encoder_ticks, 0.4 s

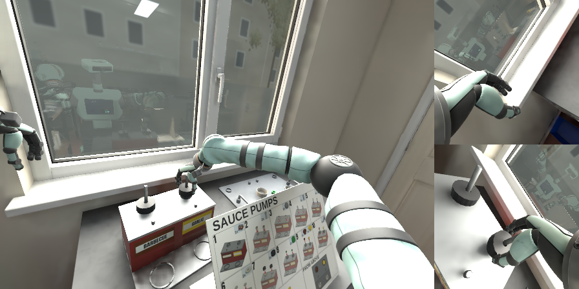R joints 105 72 -89 85 111 -57 31, 648 -253 163, 0 0 -100, 93 37 0, 47, tips 10 9 104, 19 69 105, 6 69 105. L joints 114 40 -69 45 111 -86 40, 719 124 296, 0 0 -100, -96 28 0, 34, tips 13 -16 105, 20 -62 105, 5 -63 105. Torso joints 180. Base. Head -32 10. Camera 190 -50 517, 78 -53 -34, -52 -85 11
3241,2865,1036,3018,3310,1401,2405,47,10,9,104,19,69,105,6,69,105,3347,2502,1260,2558,3313,1071,2504,34,13,-16,105,20,-62,105,5,-63,105,180,0,0,2048,1681,2162

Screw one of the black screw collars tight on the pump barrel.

3383,2770,863,3064,3157,1149,3240,32,14,29,101,18,59,104,6,59,104,3347,2501,1260,2557,3313,1072,2503,34,13,-16,105,20,-62,106,5,-62,105,180,0,0,2048,1682,2162
